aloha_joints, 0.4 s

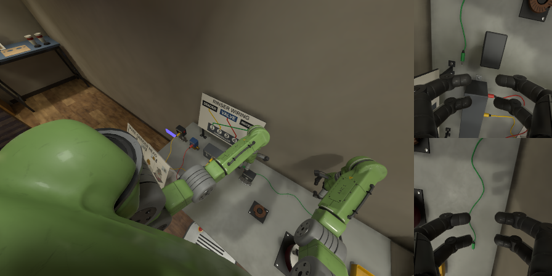R joints 17 18 21 70 126 141 108, 546 -343 174, 0 0 -100, 100 0 0, 31, tips 19 -24 130, 18 24 131, -18 24 131, -18 -24 131. L joints -22 -6 68 37 42 -123 65, 506 27 175, 0 0 -100, -100 -1 0, 31, tips 19 24 131, 18 -24 131, -18 -24 131, -18 24 131. Torso joints 841. Base. Camera 98 36 880, 52 30 -80, 50 -87 0
[-0.383, -0.102, 1.186, 0.651, 0.742, -2.147, 1.137, 0.25, 0.019, 0.024, 0.131, 0.018, -0.024, 0.131, -0.018, -0.024, 0.131, -0.018, 0.024, 0.131, 0.305, 0.317, 0.370, 1.220, 2.192, 2.458, 1.888, 0.25, 0.019, -0.024, 0.130, 0.018, 0.024, 0.131, -0.018, 0.024, 0.131, -0.018, -0.024, 0.131, 0.841, 0.000, 0.000, 0.000]

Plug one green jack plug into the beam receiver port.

[-0.397, -0.081, 1.174, 0.637, 0.735, -2.145, 1.148, 0.25, 0.019, 0.024, 0.131, 0.018, -0.024, 0.131, -0.018, -0.024, 0.131, -0.018, 0.024, 0.131, 0.318, 0.332, 0.356, 1.207, 2.212, 2.440, 1.889, 0.25, 0.019, -0.024, 0.130, 0.018, 0.024, 0.131, -0.018, 0.023, 0.131, -0.018, -0.024, 0.131, 0.841, 0.004, -0.033, -0.046]
